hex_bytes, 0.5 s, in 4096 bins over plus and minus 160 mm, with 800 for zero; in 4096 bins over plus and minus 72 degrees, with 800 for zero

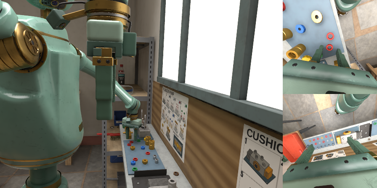R -55 65 309, 0 100 0, -10 0 99, 110. L -47 447 1088, -1 100 0, -91 -1 43, 43. Base. Camera 480, 0 16 99, 100 -3 0

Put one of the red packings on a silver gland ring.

8008008008008008000007FE7FD879800800800AF5800800800
